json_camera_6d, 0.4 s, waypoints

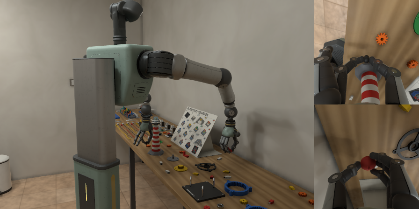R 440 275 1592, 0 99 15, -93 6 -35, 33, tips 0 -22 144, 23 16 145, 0 29 147, -23 16 144. L -74 265 1851, 1 99 15, 85 -9 52, 8, tips 0 14 144, 23 -85 142, 0 -12 145, -23 -88 141. Base. Camera 602, -1 -99 -15
{"right": {"position": [0.440, 0.275, 1.592], "rotation": [0.357, 0.141, -0.923, -0.934, 0.056, -0.353], "gripper": 0.033, "thumb": [0.000, -0.022, 0.144], "index": [0.023, 0.016, 0.145], "middle": [0.000, 0.029, 0.147], "ring": [-0.023, 0.016, 0.144]}, "left": {"position": [-0.074, 0.265, 1.851], "rotation": [-0.526, -0.125, 0.841, 0.851, -0.088, 0.518], "gripper": 0.008, "thumb": [0.000, 0.014, 0.144], "index": [0.023, -0.085, 0.142], "middle": [0.000, -0.012, 0.145], "ring": [-0.023, -0.088, 0.141]}, "base": [0.000, 0.000, 0.000]}

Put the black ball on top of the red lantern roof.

{"right": {"position": [0.373, 0.200, 1.592], "rotation": [0.359, 0.139, -0.923, -0.934, 0.051, -0.355], "gripper": 0.018, "thumb": [0.000, -0.005, 0.138], "index": [0.023, 0.012, 0.143], "middle": [0.000, 0.006, 0.141], "ring": [-0.023, 0.013, 0.143]}, "left": {"position": [-0.087, 0.203, 1.857], "rotation": [-0.527, -0.124, 0.841, 0.850, -0.085, 0.520], "gripper": 0.000, "thumb": [0.000, -0.003, 0.136], "index": [0.023, -0.080, 0.145], "middle": [0.000, 0.012, 0.133], "ring": [-0.023, -0.090, 0.140]}, "base": [0.000, 0.000, 0.000]}
